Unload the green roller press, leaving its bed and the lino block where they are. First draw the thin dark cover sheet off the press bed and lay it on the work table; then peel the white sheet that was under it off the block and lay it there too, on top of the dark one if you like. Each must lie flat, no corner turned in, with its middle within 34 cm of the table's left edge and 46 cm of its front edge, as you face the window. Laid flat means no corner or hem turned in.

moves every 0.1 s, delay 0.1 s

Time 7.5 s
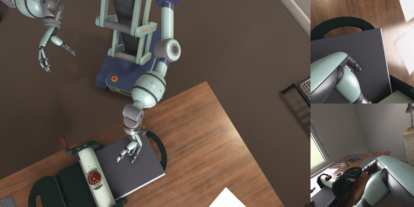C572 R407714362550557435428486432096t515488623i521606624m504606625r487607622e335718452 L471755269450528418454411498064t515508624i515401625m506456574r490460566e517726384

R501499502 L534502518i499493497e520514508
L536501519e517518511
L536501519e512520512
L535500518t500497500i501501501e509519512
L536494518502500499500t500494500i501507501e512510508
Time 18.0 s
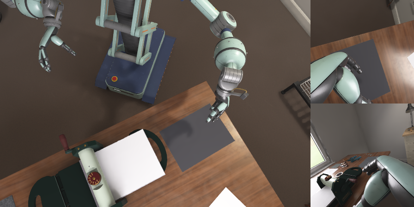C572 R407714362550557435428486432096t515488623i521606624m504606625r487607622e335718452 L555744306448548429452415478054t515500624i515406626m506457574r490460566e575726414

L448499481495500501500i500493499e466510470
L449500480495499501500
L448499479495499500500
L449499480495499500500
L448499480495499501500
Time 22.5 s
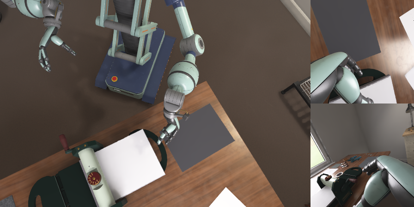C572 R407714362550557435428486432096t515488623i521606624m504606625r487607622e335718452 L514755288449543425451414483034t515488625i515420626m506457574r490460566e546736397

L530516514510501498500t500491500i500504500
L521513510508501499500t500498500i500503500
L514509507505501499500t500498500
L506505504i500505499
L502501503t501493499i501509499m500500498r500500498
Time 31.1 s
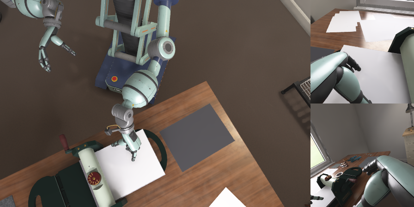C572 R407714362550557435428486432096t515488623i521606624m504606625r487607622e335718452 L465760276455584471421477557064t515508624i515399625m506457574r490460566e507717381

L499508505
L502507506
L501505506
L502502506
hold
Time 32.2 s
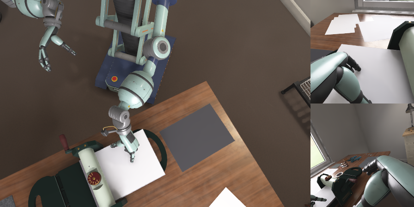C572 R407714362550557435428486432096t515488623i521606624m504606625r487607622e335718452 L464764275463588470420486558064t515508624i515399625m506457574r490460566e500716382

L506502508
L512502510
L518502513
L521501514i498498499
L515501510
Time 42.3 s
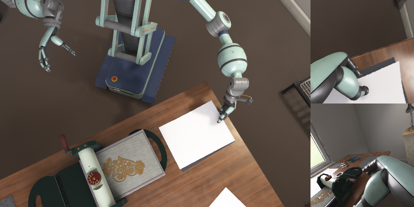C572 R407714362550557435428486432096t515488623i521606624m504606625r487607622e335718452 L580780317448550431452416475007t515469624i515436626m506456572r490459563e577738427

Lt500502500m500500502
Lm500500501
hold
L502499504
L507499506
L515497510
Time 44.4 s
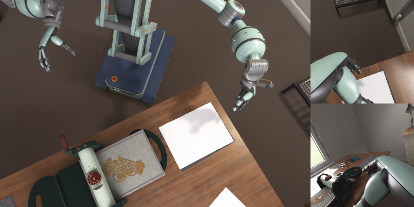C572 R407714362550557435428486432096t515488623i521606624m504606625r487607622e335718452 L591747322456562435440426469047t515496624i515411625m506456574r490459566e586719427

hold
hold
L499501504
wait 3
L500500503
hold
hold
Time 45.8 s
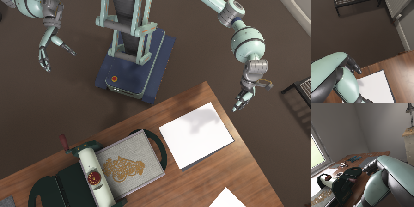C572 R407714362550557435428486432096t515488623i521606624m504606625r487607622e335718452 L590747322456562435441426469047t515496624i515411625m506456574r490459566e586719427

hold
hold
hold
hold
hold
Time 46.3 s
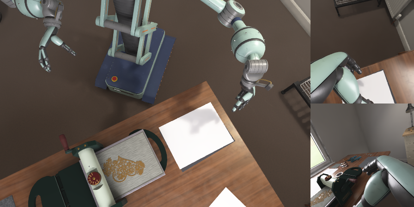C572 R407714362550557435428486432096t515488623i521606624m504606625r487607622e335718452 L590747322456562435441426469047t515496624i515411625m506456574r490459566e586719427

done
